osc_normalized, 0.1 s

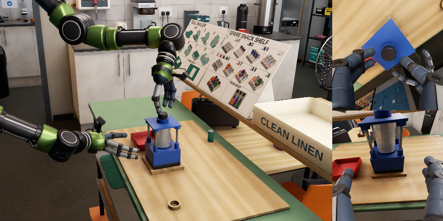R 425 -160 116, 96 0 -27, 0 -100 0, 126, tips 0 -75 146, 12 74 147, -12 74 147. L 552 -157 238, 0 0 -100, -73 -68 0, 46, tips 0 32 145, 12 -31 147, -12 -31 147. Base. Camera 166 -1206 644, 33 87 -35, 94 -35 1

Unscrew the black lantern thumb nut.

[0.000, 0.000, 0.000, 0.000, 0.000, 0.000, -1.00, 0.000, 0.000, 0.000, 0.000, 0.000, 0.000, 0.000, 0.000, 0.000, 0.000, 0.000, -0.033, 0.003, -0.003, -0.184, 0.26, 0.000, 0.000, 0.000, 0.000, 0.000, 0.000, 0.000, 0.000, 0.000, 0.000, 0.000, 0.000]
